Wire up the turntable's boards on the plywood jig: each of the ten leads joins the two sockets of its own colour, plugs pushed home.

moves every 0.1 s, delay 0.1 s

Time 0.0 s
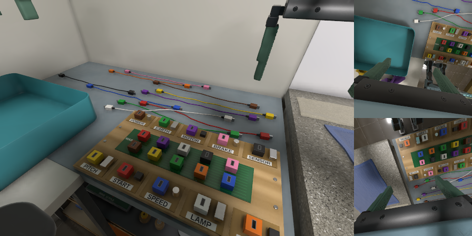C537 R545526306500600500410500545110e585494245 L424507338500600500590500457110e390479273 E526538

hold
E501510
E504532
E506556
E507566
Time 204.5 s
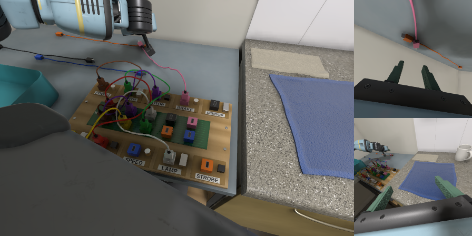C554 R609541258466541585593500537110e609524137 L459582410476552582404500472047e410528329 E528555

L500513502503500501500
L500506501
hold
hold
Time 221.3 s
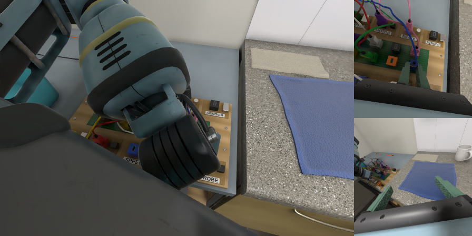C554 R609541258466541585593500537110e609524137 L505588302511582557598501480016e456518329 E528555

L499513499498500501500
L500515500497500501500
L500515500496500501500
L500512500
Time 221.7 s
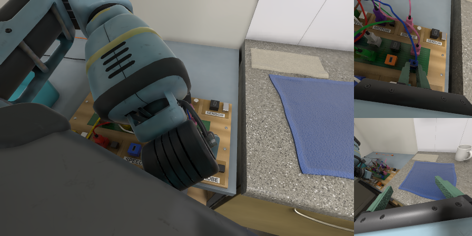C554 R609541258466541585593500537110e609525137 L505590302511581557598501480016e457520330 E528555

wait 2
L499508500498500501500
L499504500499500501500
L500502500
L500501500499500501512
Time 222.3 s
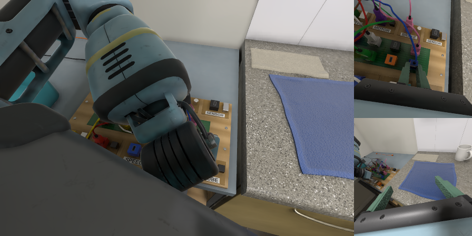C554 R609541258466541585593500537110e609524137 L505589302511581557598501480016e457520329 E528555

hold
hold
hold
L500498501499500500500e497496500
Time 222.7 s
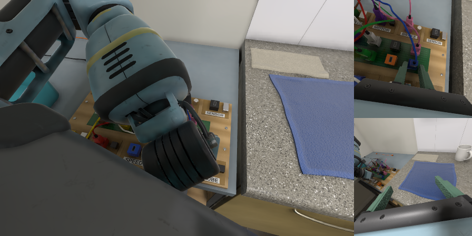C554 R609541258466541585593500537110e609524137 L505590302510582557598501480028e457520329 E528555

L500486503494500501500e483489501
L499473507488501503500e465482502
L497461512480502505500
L496454515474504507500
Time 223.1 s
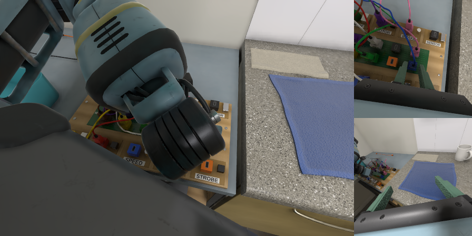C554 R609541258466541585593500537110e609524137 L505582304508588546598502479028e443514330 E528555

L495453517472510509500
L493455518473517509500
L488453522481522508500
L483452526489526506500
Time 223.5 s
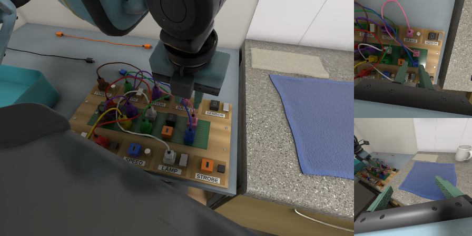C554 R609541258466541585593500537110e609524137 L502561311503600507592500461028e427513330 E528555

L478454532495528504500
L472458538498529502500e478491493
L467466542500530502500e473490491
L463474544501530501519e473494491
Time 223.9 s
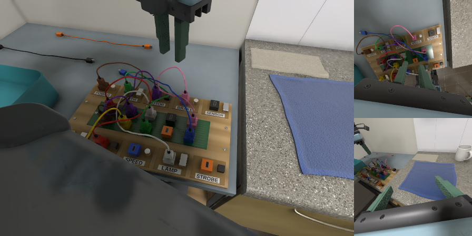C554 R609541258466541585593500537110e609524137 L494544324501600499572499431028e420511328 E528555

L460485546500529501500e471499491
L457496547500529501500e473506493
L457509547501530501500e475514496
L459520544501530502500e477519497
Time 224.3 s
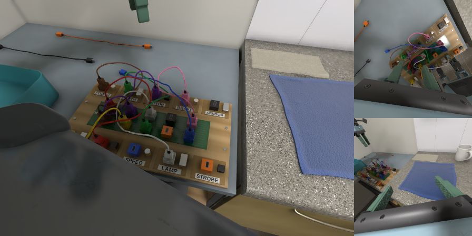C554 R609541258466541585593500537110e609524137 L474537346501600499531499405047e406512324 E528555

L462530539500529504500e481517497
L467537534500527507500e486513497
L474538527502524515500e499505501
L480537521505522524500e510497504
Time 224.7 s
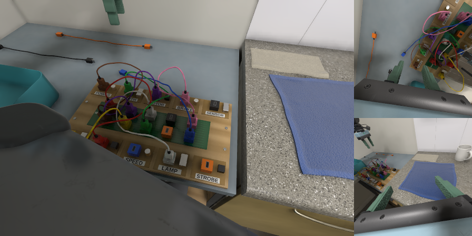C554 R609541258466541585593500537110e609524137 L458550362494600500491499400047e400517323 E528555

L486537515508520528500e516495506
L490538512510519529500e518494506
L491540510511517529500e521499508
L493538508513514527500e521505509
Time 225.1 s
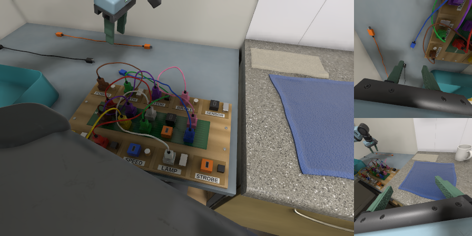C554 R609541258466541585593500537110e609524137 L452567368457588518462500408047e408516326 E528555

L496536505511509522500e522510510
L498529503508505516500
L499523501505502509500
L500519500504501505500
